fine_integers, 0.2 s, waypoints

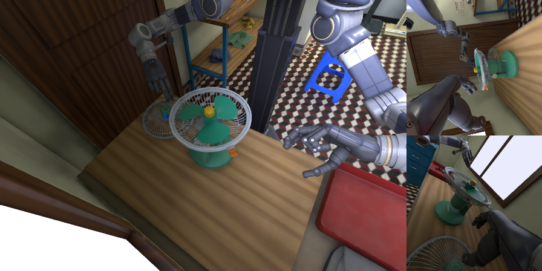R 423 -234 173, 15 26 -95, 51 81 30, 68, tips 15 5 125, 24 88 125, 6 88 125, -10 40 66, -22 39 59. L 508 282 276, 68 -54 -50, 55 82 -15, 60, tips 15 -9 124, 24 -84 126, 7 -84 126, -10 -40 66, -21 -39 60. Base. Camera 788 240 686, -44 -38 -82, -56 82 -8
42274,-23445,17330,8371,29172,4544,6836,1500,483,12456,2366,8817,12530,634,8821,12517,-992,3989,6562,-2172,3911,5923,50759,28201,27569,5301,20639,-5100,6027,1489,-887,12431,2379,-8409,12563,656,-8419,12573,-974,-3977,6586,-2112,-3874,5991,0,0,0

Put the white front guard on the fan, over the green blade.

42708,-27262,11594,11553,29100,486,6837,1508,487,12458,2368,8829,12557,629,8855,12523,-997,4019,6519,-2112,3906,5893,50813,28759,27422,5199,20253,-5205,6008,1495,-898,12433,2374,-8386,12561,652,-8439,12576,-979,-3976,6573,-2087,-3866,5998,-45,-11,1
